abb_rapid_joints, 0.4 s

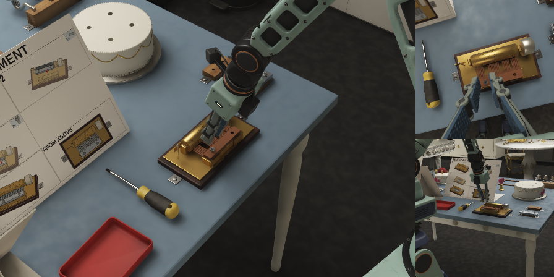R joints 13 40 15 112 -25 12 9, 573 10 884, 32 6 -95, 20 -98 1, 21. Torso joints 404. Base. Camera -134 626 1859, 52 -44 -73, -64 -77 1
MoveAbsJ [12.6,39.9,14.5,111.7,-24.8,11.9,9.1], vmax, fine, tool0;
g_MoveTo 20.6;
Set_torso [403.7];
Set_base [0.0,0.0,0.0];

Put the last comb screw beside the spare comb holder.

MoveAbsJ [11.4,40.9,13.5,111.8,-24.9,10.7,9.7], vmax, fine, tool0;
Set_base [0.1,0.0,0.0];
